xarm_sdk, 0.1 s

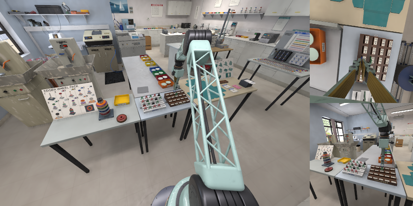R 959 -386 130, 0 0 -100, -100 0 0, 2. Camera 59 182 787, 72 -25 -65, -33 -94 0
arm.set_servo_cartesian([959.0, -386.0, 130.0, 179.9, 0.0, -90.2])
arm.set_gripper_position(9)

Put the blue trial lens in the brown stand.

arm.set_servo_cartesian([959.0, -386.0, 117.0, 180.0, 0.0, -90.2])
arm.set_gripper_position(0)
